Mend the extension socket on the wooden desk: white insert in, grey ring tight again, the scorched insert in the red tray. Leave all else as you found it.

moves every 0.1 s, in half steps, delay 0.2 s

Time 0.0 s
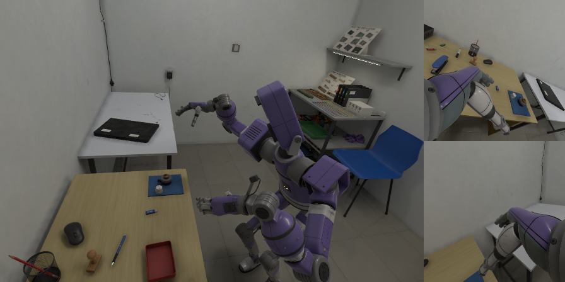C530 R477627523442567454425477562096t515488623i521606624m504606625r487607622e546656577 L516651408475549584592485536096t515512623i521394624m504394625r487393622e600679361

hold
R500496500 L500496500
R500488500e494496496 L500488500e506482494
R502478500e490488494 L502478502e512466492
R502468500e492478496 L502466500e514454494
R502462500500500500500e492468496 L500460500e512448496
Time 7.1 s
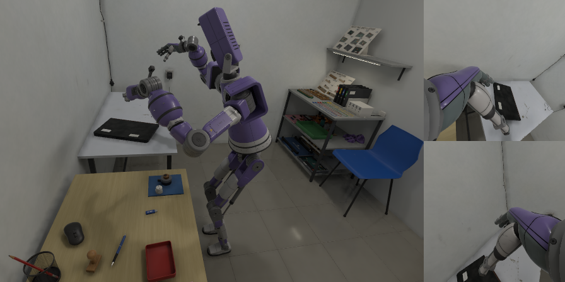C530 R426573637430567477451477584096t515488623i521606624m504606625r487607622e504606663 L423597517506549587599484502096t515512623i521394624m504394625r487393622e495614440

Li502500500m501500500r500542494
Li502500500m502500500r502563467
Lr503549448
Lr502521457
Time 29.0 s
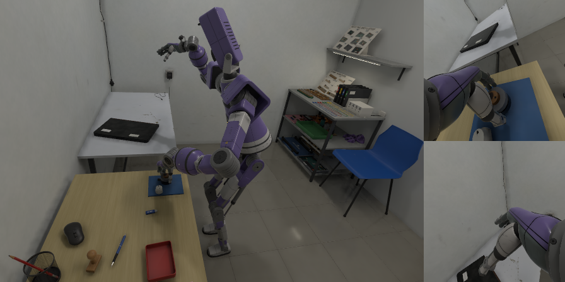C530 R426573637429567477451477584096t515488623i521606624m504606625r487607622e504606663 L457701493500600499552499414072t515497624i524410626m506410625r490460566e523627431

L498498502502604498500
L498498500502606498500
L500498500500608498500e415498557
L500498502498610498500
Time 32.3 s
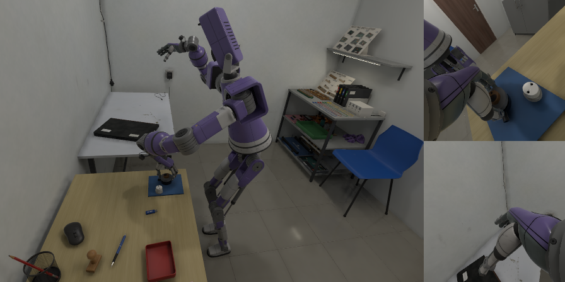C530 R427573637430567477451477584096t515488623i521606624m504606625r487607622e504606663 L457701493500600500400500494051t515485624i524419625m506420625r490458557e484624459

L500510500500392502500e565512439
L500510500502390500500t501473494e573510437
L500512500502390500500e579506439
L500512500500392502500t501471494i498514498m499514497e581500443
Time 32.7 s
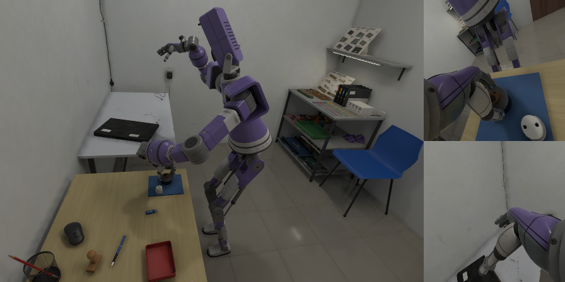C530 R427573637430567477451477584096t515488623i521606624m504606625r487607622e504606663 L457701493500600499436499423051t516486624i525420625m507420625r490457556e495626447

L500512500500390502500t501469493m499515497
L500512500500398500500
L500512500500406500500
L502512500500412500500e564518485
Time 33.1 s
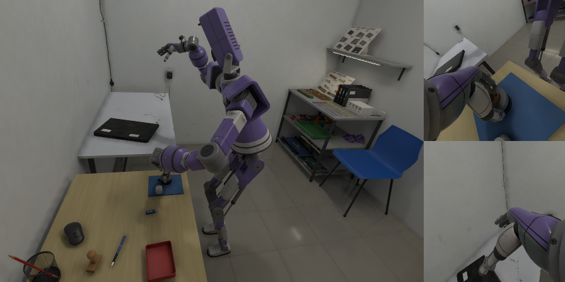C530 R427573637430567477450477584096t515488623i521606624m504606625r487607622e504606663 L457701493500600499510499401051t515487624i524420625m506421624r490457556e512625434

L502512502502414502500e576548503
L502512502500412502500t502470494m500513498e584572525
L502512502500406500500e578582543
L500512500500400500500t504471495i499511499m500512498e565584557
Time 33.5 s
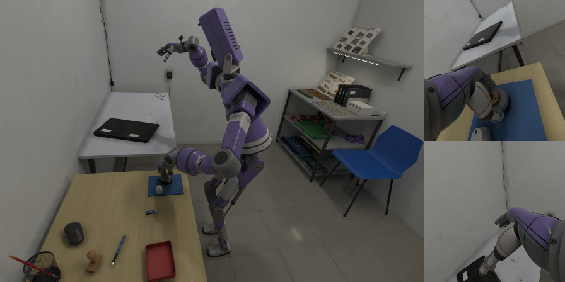C530 R427573637430567477450477584096t515488623i521606624m504606625r487607622e504606663 L457701493500600500568500427051t514488624i524421625m506422624r490457556e526629431

L500512500498394502500t504472495e553588577
L500512500498390502500
L500512500500388500500t504473495i499510499m500511498
L500512500498388500500
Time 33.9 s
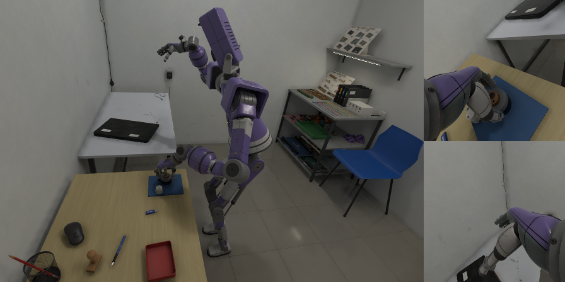C530 R427573637429567477451477584096t515488623i521606624m504606625r487607622e503606663 L457701493500600500600500492051t513488624i524422625m506421625r490457556e539645442

L502512500498388498500e485562630
L502512500498392498500e469544624
L502512502498402498500e459528606
L502510502498422498500e459514576
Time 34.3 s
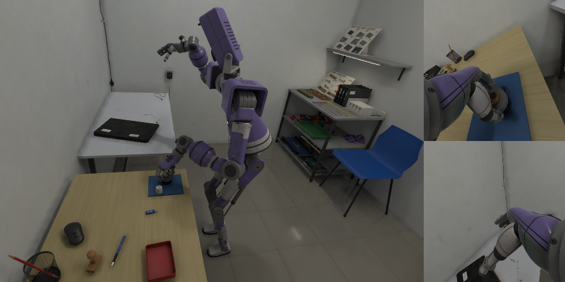C530 R427573637429567477451477584096t515488623i521606624m504606625r487607622e504606663 L457701493499600501574500568051t512488624i524422625m507421625r490457556e541661467

L502510502498450498500t505472495i498511499m499513497e472506546
hold
hold
L502504504t504474496m500512498
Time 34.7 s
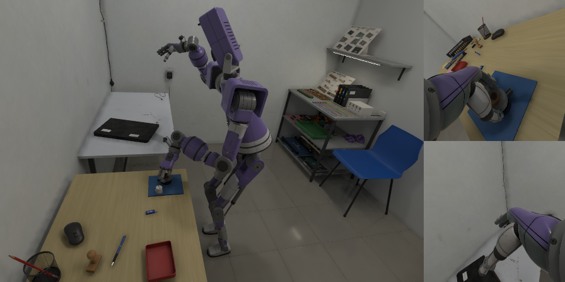C530 R426573637430567477451477584096t515488623i521606624m504606625r487607622e504606663 L457701493499600500534501594051t512487624i524421625m506421625r490457556e533665483

L502498504t502488499i500505500m500506499
Lt499501500i500501500m500501500
L500500502502500500500t499501500i500499500m500499500
L500500502502506500500t499502500m500499500
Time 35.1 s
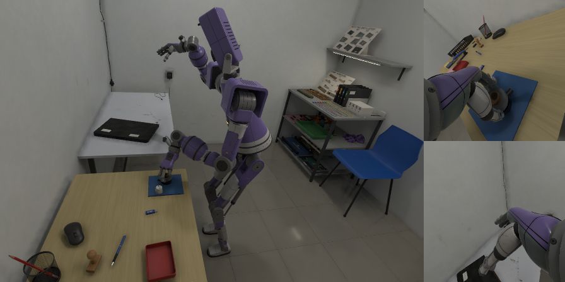C530 R426573637430567477451477584096t515488623i521606624m504606625r487607622e504606663 L457701493500600499534500594053t514487624i524420625m506420625r490457556e532665484

L500500500500516500500t499502500i500498500m500498500
L500500500500536500500t499503500i500497500m500497500
L500500500500556500500t501508500i500491500m500491500r500502504
L500502498500580500500t502506500i500493500m500493500r500503506e533478408
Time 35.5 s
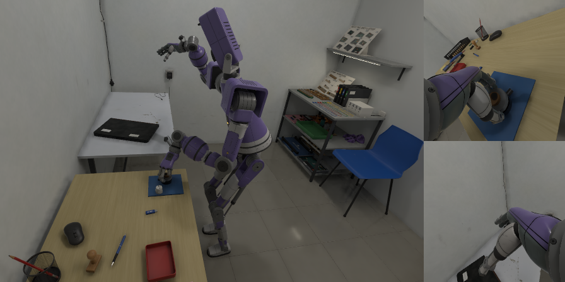C530 R426573637430567477451477584096t515488623i521606624m504606625r487607622e504606663 L457700494500600500542500591058t513490624i524418625m506418625r490457556e533665482

L502502500502598500500r500502508
L502500498502606498500
L500500500502606498500t501500500r500500504e509432380
L498500500502606500500
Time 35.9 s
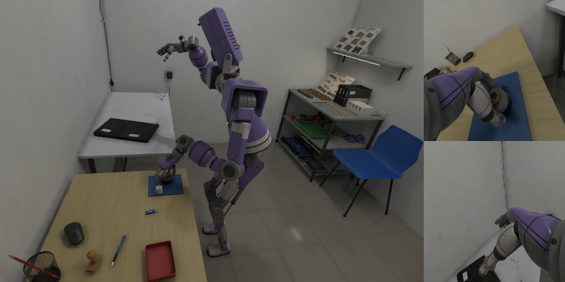C530 R426573637430567477450477584096t515488623i521606624m504606625r487607622e503606663 L457701494500600499587500549071t514497624i524411625m506411625r490460563e540661465

L500500498504604500500
L502500498504606498500
L500498498502602498500
L498498496504594500500
